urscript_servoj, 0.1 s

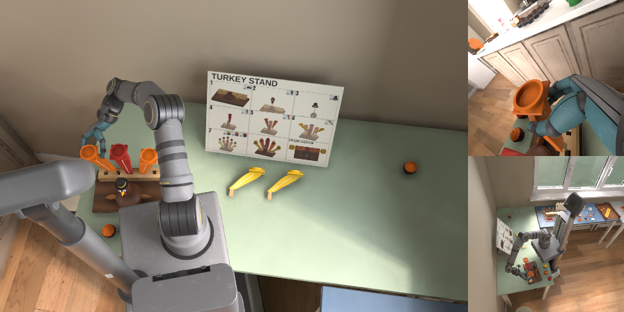R joints 5 62 32 79 24 79 -37, 356 249 178, -93 4 -36, 16 93 -32, 38, tips 13 13 104, 18 64 105, 4 64 105. Torso joints 587. Base. Camera -343 -89 1474, 43 -6 -90, -18 -98 -2
servoj([0.0874, 1.0745, 0.5609, 1.3817, 0.4238, 1.3746, -0.6443])
rq_move(134)
set_thumb([0.013, 0.013, 0.104])
set_index([0.018, 0.064, 0.105])
set_middle([0.004, 0.064, 0.105])
set_torso([0.587])
set_base([0.000, 0.000, 0.0000])

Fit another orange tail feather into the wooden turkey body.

servoj([0.0920, 1.0752, 0.5585, 1.3806, 0.4215, 1.3783, -0.6478])
rq_move(181)
set_thumb([0.014, 0.028, 0.102])
set_index([0.018, 0.053, 0.103])
set_middle([0.004, 0.058, 0.104])
set_base([0.000, 0.000, 0.0007])
